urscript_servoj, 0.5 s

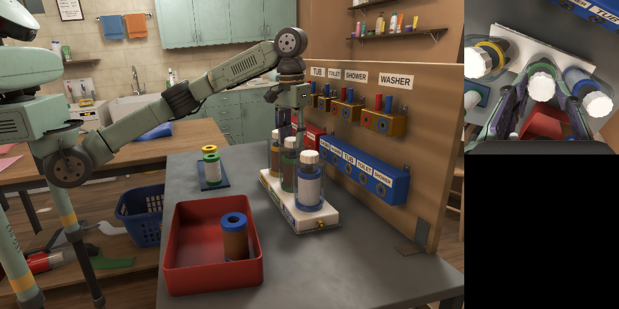R joints -27 108 77 58 80 110 120, 838 -44 194, 0 0 -100, 41 -91 0, 42. Torso joints 619. Base. Camera 597 -746 435, 9 93 -35, 99 -13 -9
servoj([-0.4675, 1.8927, 1.3427, 1.0178, 1.4016, 1.9254, 2.0989])
rq_move(165)
set_torso([0.619])
set_base([0.000, 0.000, 0.0000])

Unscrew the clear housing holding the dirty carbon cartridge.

servoj([-0.4757, 1.9153, 1.3806, 1.0234, 1.3622, 1.9029, 1.2661])
rq_move(184)
